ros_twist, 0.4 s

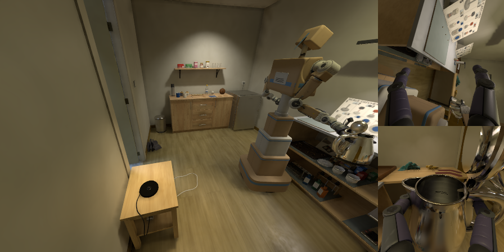R 54 -650 192, -3 -99 -14, -100 3 0, 107, tips 0 -61 147, 0 63 147. L 209 216 138, 69 -62 -37, 28 -25 93, 126, tips 0 75 146, 0 -74 147. Base. Camera -966 -1323 615, -3 90 -44, 100 3 0

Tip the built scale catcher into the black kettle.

right_twist: {linear: {x: -0.001, y: 0.000, z: 0.000}, angular: {x: 0.00, y: 0.00, z: 0.00}}
right_gripper: {position: 0.092}
right_thumb: {thumb_x: 0.000, thumb_y: 0.000, thumb_z: 0.000}
right_index: {index_x: 0.000, index_y: 0.000, index_z: 0.000}
left_twist: {linear: {x: 0.001, y: 0.000, z: 0.001}, angular: {x: 0.00, y: 0.00, z: 0.00}}
left_gripper: {position: 0.126}
left_thumb: {thumb_x: 0.000, thumb_y: 0.000, thumb_z: 0.000}
left_index: {index_x: 0.000, index_y: 0.000, index_z: 0.000}
cmd_vel: {linear: {x: -0.083, y: -0.019}, angular: {z: -0.181}}
